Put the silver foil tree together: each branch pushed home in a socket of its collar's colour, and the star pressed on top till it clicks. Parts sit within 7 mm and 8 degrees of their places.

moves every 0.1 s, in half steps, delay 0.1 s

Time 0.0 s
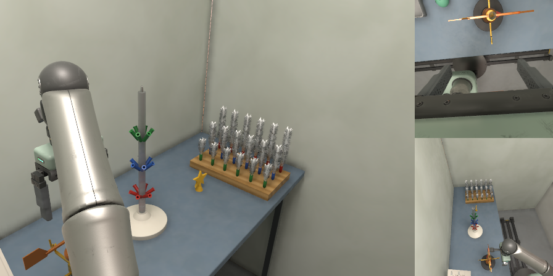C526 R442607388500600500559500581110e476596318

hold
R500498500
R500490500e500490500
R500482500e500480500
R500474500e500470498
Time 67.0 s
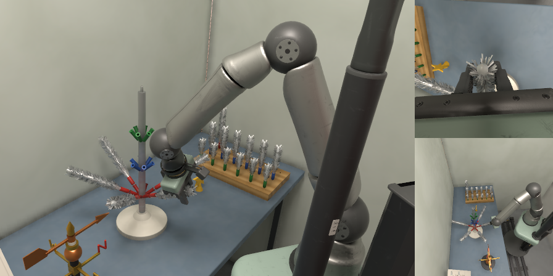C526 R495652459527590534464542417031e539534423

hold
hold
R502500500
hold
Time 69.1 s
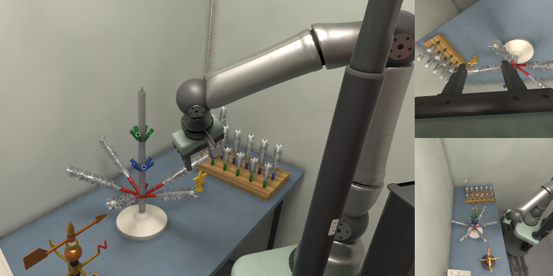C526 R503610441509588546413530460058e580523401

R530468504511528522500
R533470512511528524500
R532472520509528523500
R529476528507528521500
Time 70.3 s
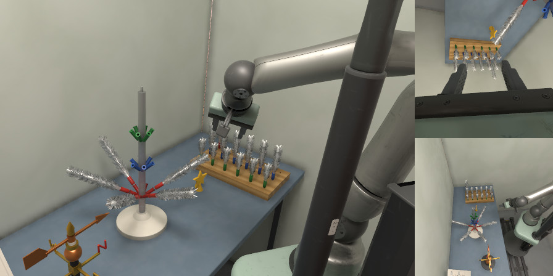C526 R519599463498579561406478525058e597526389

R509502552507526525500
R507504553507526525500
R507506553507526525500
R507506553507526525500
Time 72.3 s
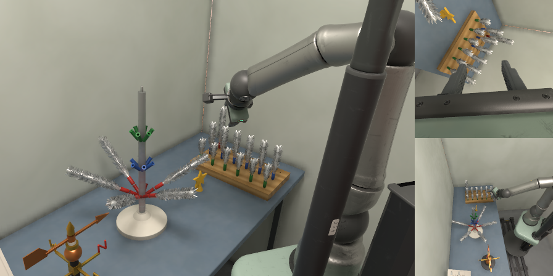C526 R523607510495565576485425564058e576523405

R502516561505524527500
R502516561504526529500
R501518559504524529500
R500518561504524529500
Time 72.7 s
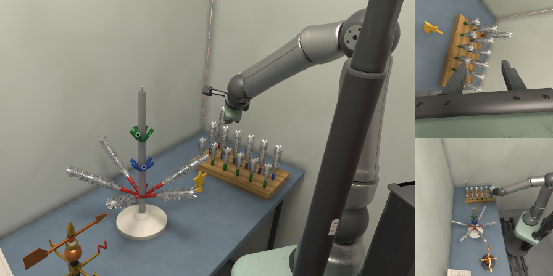C526 R524611525496562579517423561058e571524417

R502518561504524531500
R502520561504524531500
R502520561504522529500
R500522563504522529500
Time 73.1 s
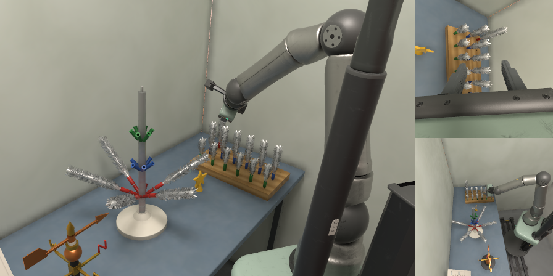C526 R524616539497558581544428553058e566527428

R500522563504524531500e471520551
R502522563504524531500
R500522563504522529500
R502524565502522529500
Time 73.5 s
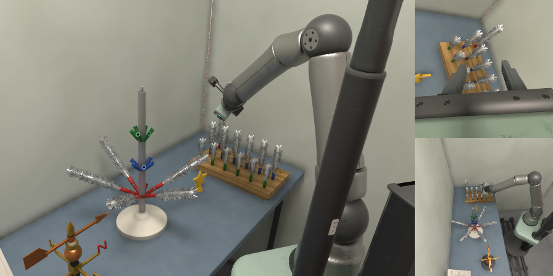C526 R525620551499556583566438543058e560532440

R500524564502522531500
R502526565504522531500
R502526565504522529500
R502526565504522529500
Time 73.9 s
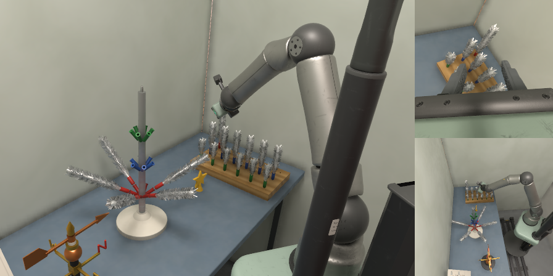C526 R525627568501554584586457526058e557539453

R502528565504522529500
R503528567504522529500
R501530567504522529500
R503532569504522529500
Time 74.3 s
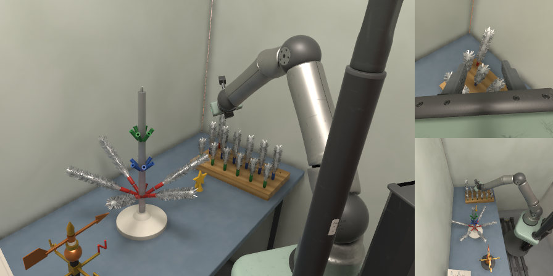C526 R526633581504552586596474511058e556549465

R502536575504522529500
R504540581505520527500
R505544585503516523500
R507544590502514518500
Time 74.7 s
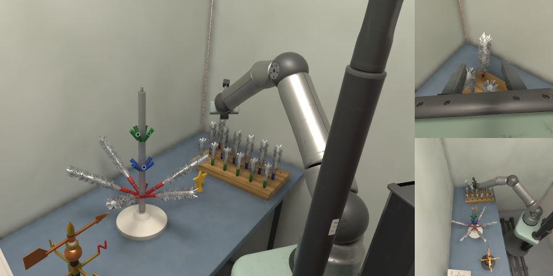C526 R527643601507551586600496494058e555564478

R507544584501508510500
R505542573501504504500
R504534563
R503530555
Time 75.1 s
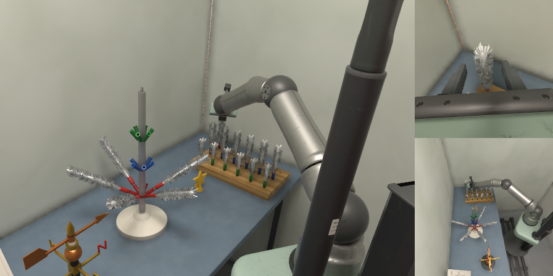C526 R528651615509551586599500490058e555583489

R503524543
R502518533
R500508518
R499502506
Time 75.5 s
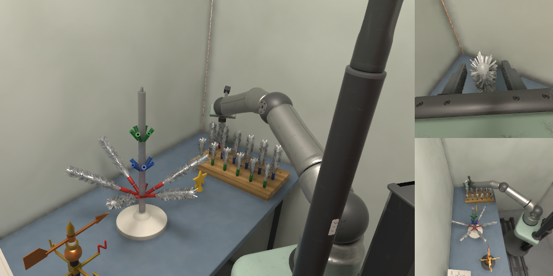C526 R529655623509550586600499490058e555594493

hold
hold
R500500500500500502470
hold
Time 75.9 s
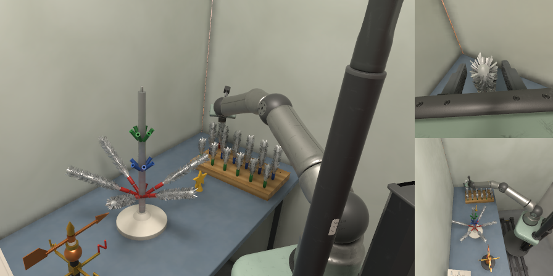C526 R529655623508550586600500491052e555594493

R500500500500500500500
R500500500
hold
R500500500500500500496
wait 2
R500478500
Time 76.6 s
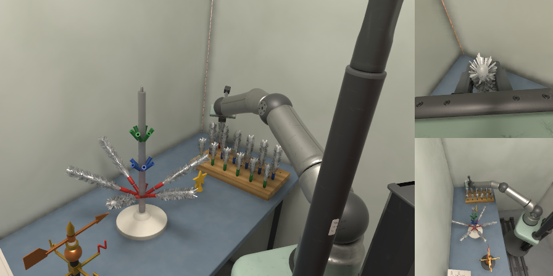C526 R529655623508550586600500491030e555594493

R500454500
R502432498
R504420499
R509406493
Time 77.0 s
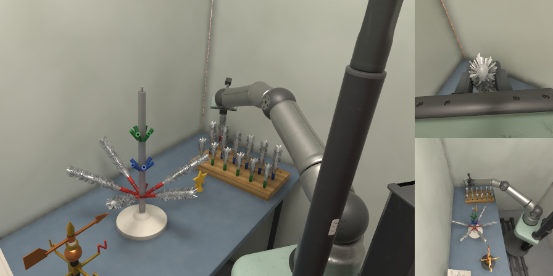C526 R529639622508550586600500491030e557587491

R514398486
R515398476
R512400469e530430470
R509402461498498500500
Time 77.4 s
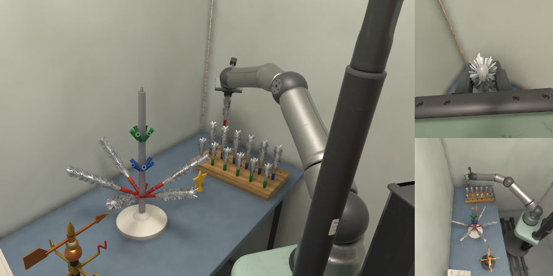C526 R532616616508550586600500491030e563572486

R506408452494496501500
R498416441487494504500
R491426432483490506500
R481440425477484507500
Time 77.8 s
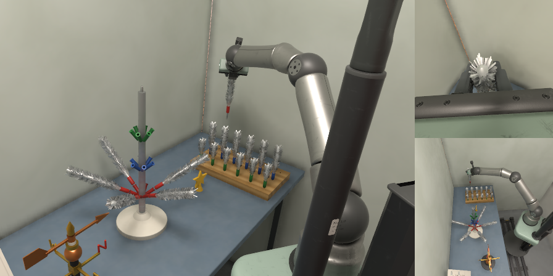C526 R531598602501559581600503497030e570556476

R472452422475482509500
R460466418474482511500
R450482415472482511500e529476476
R442500416472484511500e522486485
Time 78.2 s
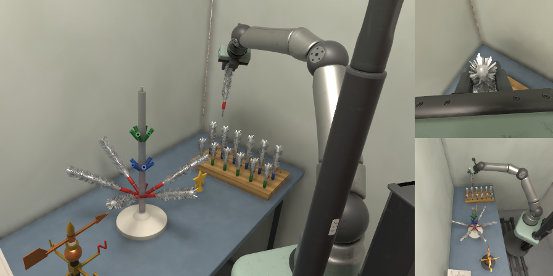C526 R522592584486572567599511509030e578548469

R436516421474484513500
R429530428474484513500
R426542436474484513500
R422554446474484515500
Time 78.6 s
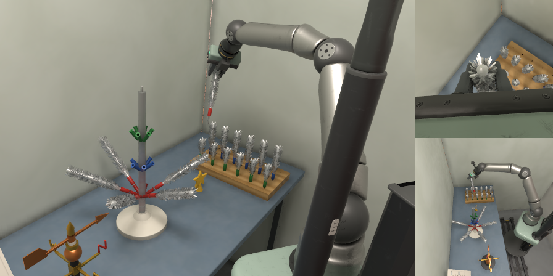C526 R506599569471581550596523518030e579548468

R424558452474484515500
R427562458476484515500e497540540
R428566464478484515500e496548544
R431570471478486517500e492554545
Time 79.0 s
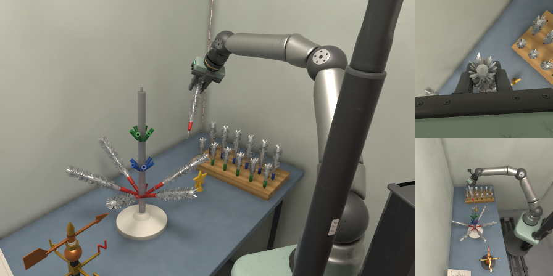C526 R489613560457585531590537524030e578556476

R429572473476486517500e488562547
R433574475478486517500e484566546
R437574476480488518500e484566542
R441574472480490516500e485566538
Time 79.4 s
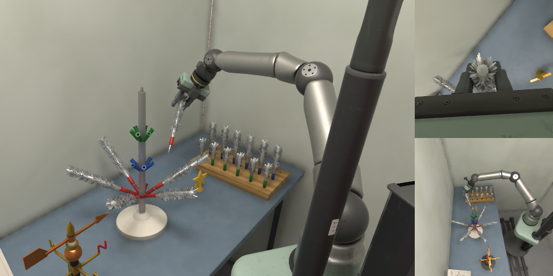C526 R475629554444582512581553524030e575570486

R445570471482490514500e484562532
R456564468489494511500e491544521
R466554465493496505500e497526510
R479542461
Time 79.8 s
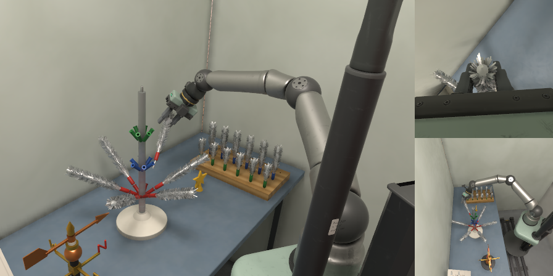C526 R465643547438579502577560523030e572580491

R489532462
R494522469
R497516477
R498508488
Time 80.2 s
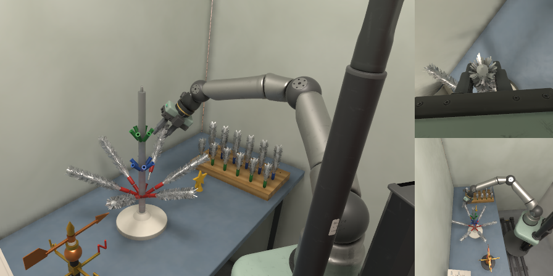C526 R464648541438579502577559523030e573579491

R501502496500500502500
hold
R500500500
hold
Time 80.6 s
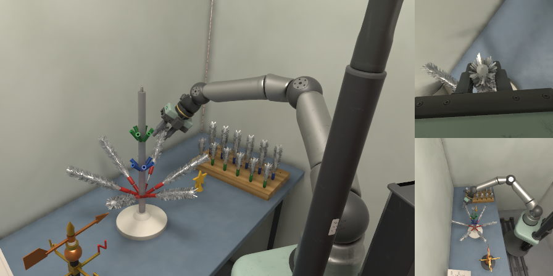C526 R464647541438578502576560523030e573579491

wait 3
R498500500
hold
R500500500
hold
R500500498
R499502494
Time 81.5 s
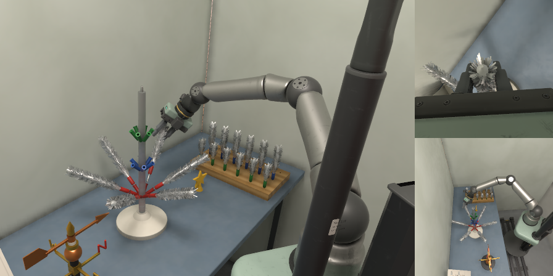C526 R464647541438578502576560523030e573579491

R497506490
R498508488
R498510486
R496512481
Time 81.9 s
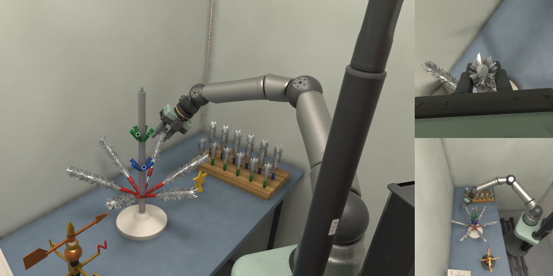C526 R463649538438578502576560523030e573578490

R497514477
R495512477
R498510486
R499504494
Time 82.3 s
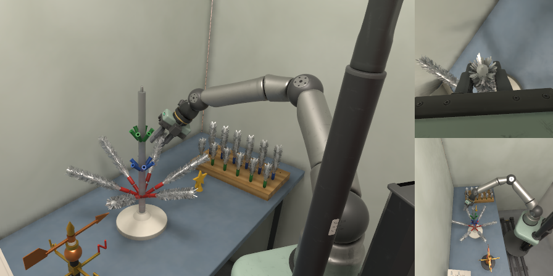C526 R462652534438578502576560523030e573577490

hold
hold
R499502496500500498528
hold
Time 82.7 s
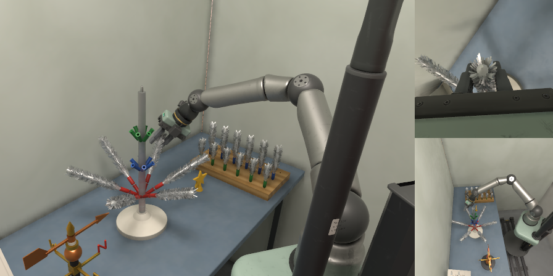C526 R462652533438578503577560523051e573576489

R500500500
hold
hold
hold
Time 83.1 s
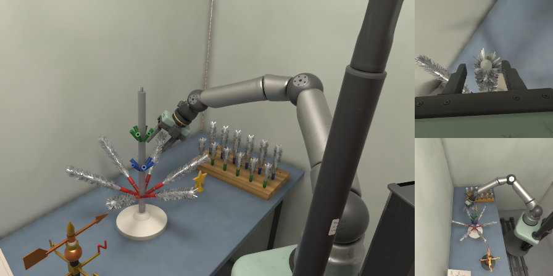C526 R462652533438579503577560523058e573576489

R514482500
R530466500
R552464501
R568472503e566482490
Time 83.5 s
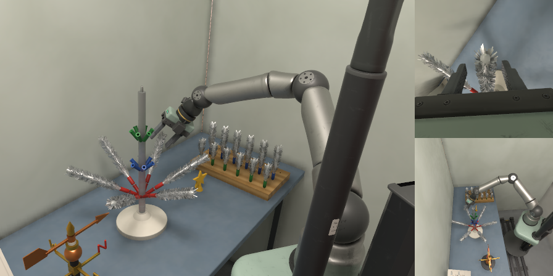C526 R471646533438579503577560523058e579572487

R588484505502498498500
R600498507505496495500
R604506509507496489500
R605508512512496485500
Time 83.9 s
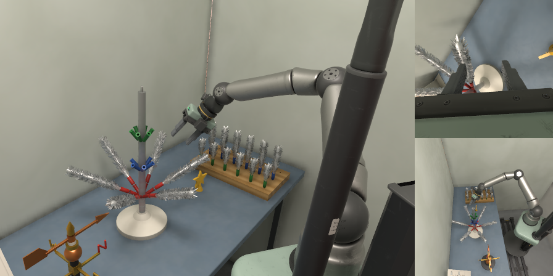C526 R493645535443582506580554528058e594567483

R605508514514494482500
R605508516515494480500e544474469
R605508518513496479500
R607506518511496479500
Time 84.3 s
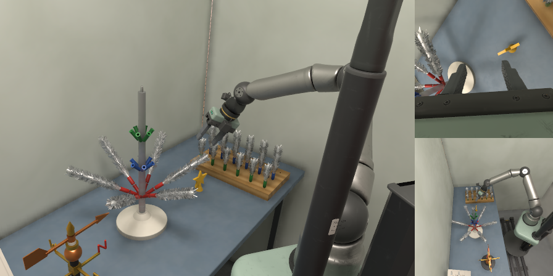C526 R517647538455588513585538536058e604561476

R606506520511496479500
R606506520511496479500
R606504520509498479500e524484473
R604504521507498477500e521486477
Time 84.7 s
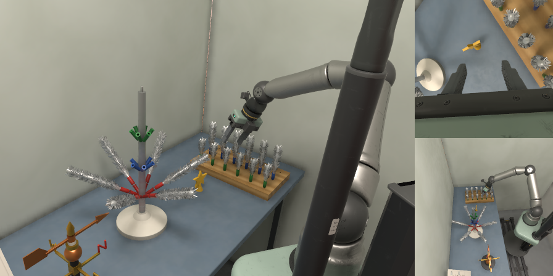C526 R537648542467593518589524540058e611556469

R606506524507498477500e517488478
R606508524507500477500e514490482
R604510525505500478500
R601514527505500480500
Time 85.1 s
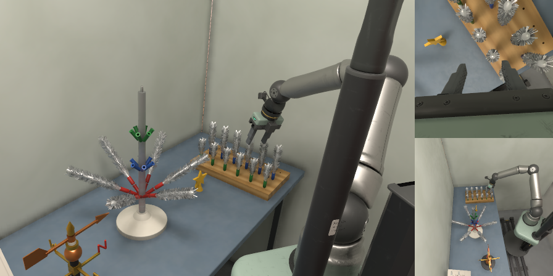C526 R564650548485596523591504542058e614554465

R597522529504500488500
R585528529501500494500
R559546528
R529558524e517540526
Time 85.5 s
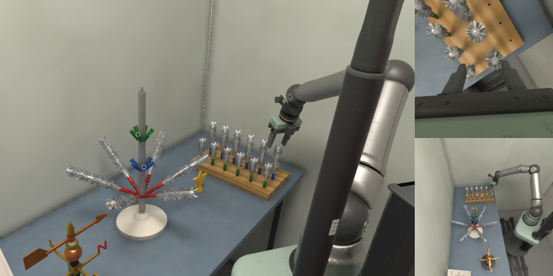C526 R579656553489597523591500542058e620559466

R510558517e509536527
R498552514e499530526
R494544511e493524521
R495534509e494518517
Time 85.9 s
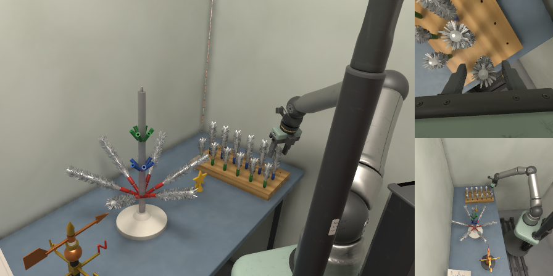C526 R580668557489597523591500542058e620566472

R499518504e499510508
hold
hold
hold
R498500500500500500470
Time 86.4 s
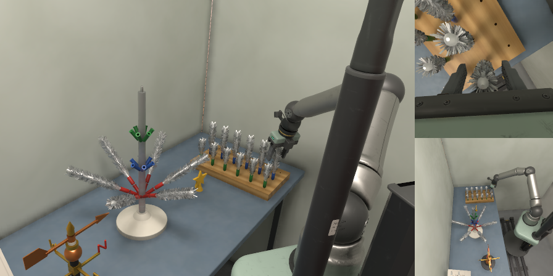C526 R580670557489597523591500542058e620568473

hold
hold
hold
hold
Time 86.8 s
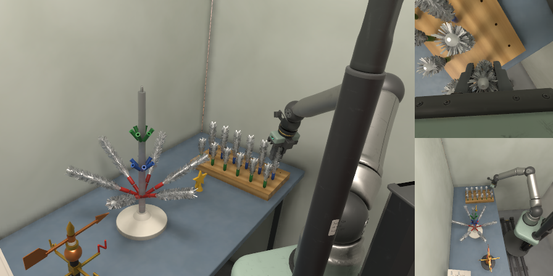C526 R579670557489597523591500542031e620568473

R500500500500500500496
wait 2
R500478500
R500454500
R500434498
R498424500
